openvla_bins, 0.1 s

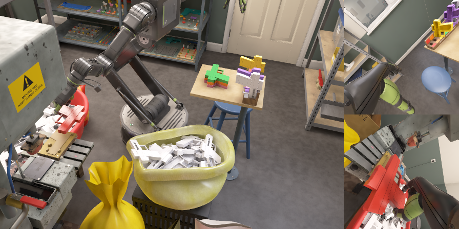R -488 -25 1343, -42 53 74, -46 57 -68, 28, tips 16 17 125, 16 75 125, 6 45 63, -10 43 55, -22 42 51. L 381 -655 1890, -4 76 65, -88 -34 34, 96, tips 15 12 123, 21 -106 124, 4 -106 125, -13 -107 122, -28 -104 102. Base. Camera 975, 4 -76 -65

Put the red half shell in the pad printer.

123 139 124 128 129 129 35 128 128 128 128 128 128 128 128 128 128 128 128 128 128 128 128 128 128 128 128 128 255 128 128 128 128 128 128 128 128 128 128 128 128 128 128 128 128 128 128
